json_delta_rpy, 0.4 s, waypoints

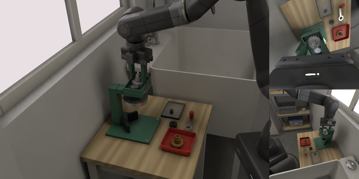R 516 -261 220, 0 0 -100, -77 64 0, 42. Camera 544 700 761, -1 -85 -53, -100 5 -7

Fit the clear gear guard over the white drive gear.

{"arm": {"position": {"x": -3.5, "y": -0.4, "z": 45.1}, "rotation": {"roll": 0.0, "pitch": 0.0, "yaw": 1.0}}}
